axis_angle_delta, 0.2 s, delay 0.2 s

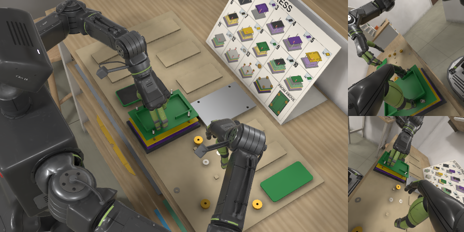R 437 -212 127, -1 1 -100, 26 97 1, 80, tips 15 -1 124, 24 94 126, 6 95 125, -10 40 66, -21 39 60. L 357 5 86, 8 -1 -100, 0 100 -1, 71, tips 15 -6 126, 23 -92 127, 6 -92 125, -10 -43 56, -22 -41 51. Base. Camera 3 -709 1191, 30 50 -81, 85 -52 0

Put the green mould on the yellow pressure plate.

right gripper: 8.0; thumb: 0.1 0.0 0.0; index: 0.0 0.0 0.0; middle: 0.0 0.0 0.0; ring: 0.0 0.0 0.0; little: 0.0 0.0 0.0
left position: 0.0 0.0 -0.6; rotation: 0.31 -0.95 -0.01 0.7; gripper: 5.7; thumb: 0.1 -3.8 -0.6; index: -0.1 1.8 0.0; middle: 0.0 1.9 -0.3; ring: 0.0 0.1 0.0; little: 0.0 0.0 0.0
base: 0.0 0.0 0.0
